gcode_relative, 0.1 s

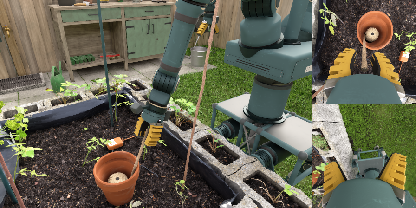R 464 22 429, 0 0 -100, 0 -100 0, 87. L 14 689 247, -3 41 -91, 100 6 -1, 36. Camera -471 940 672, 75 -45 -48, -52 -86 0

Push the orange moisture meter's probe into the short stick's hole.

T2 G91 G1 X-0.4 Y-0.8 Z2.0 A0.0 B0.0 C0.0 S34.0
